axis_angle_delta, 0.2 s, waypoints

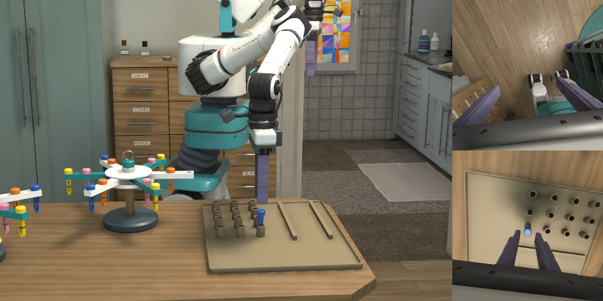R 272 -618 107, 0 -1 -100, -27 96 -1, 33. L 320 190 292, 0 0 -100, 0 -100 0, 128. Base. Camera 495 -2139 620, -19 95 -25, 98 20 0

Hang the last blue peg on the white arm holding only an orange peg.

right position: -0.1 0.0 -1.4; rotation: -0.60 -0.79 -0.08 0.1
base: 0.0 0.0 0.0
